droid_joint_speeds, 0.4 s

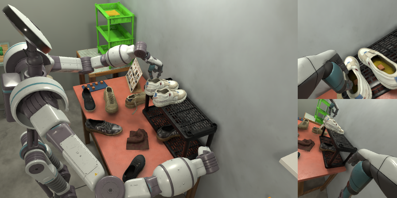R joints 43 64 -27 74 104 -64 -55, 698 -564 303, 12 13 -98, 70 69 18, 119, tips 21 -12 152, 30 128 154, 6 128 155. L joints 65 30 -41 94 35 -89 36, 808 156 408, 0 0 -100, -100 2 0, 14, tips 21 -34 153, 23 -82 155, 9 -54 90. Torso joints 561. Base. Camera -20 -1189 1399, 40 69 -61, 88 -46 7

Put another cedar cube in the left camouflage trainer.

[0.00, 0.00, 0.00, 0.00, 0.00, 0.00, 0.00, 0.00, 0.000, 0.000, 0.000, 0.000, 0.000, 0.000, 0.000, 0.000, 0.000, -0.06, 0.27, 0.16, 0.49, 0.19, -0.29, 0.12, 0.83, 0.001, 0.010, 0.000, 0.001, -0.010, -0.002, 0.000, 0.000, 0.000, 0.002, 0.000, 0.000, 0.000]
